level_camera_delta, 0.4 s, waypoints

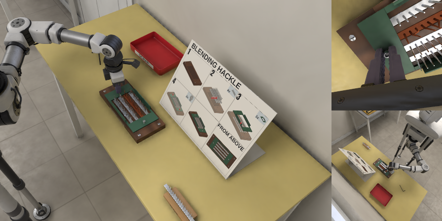R -196 965 898, -1 100 0, 33 0 -94, 9. Base. Camera 1008, 0 78 63, 100 0 0

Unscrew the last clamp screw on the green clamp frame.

R500499500501389500491 B500500500
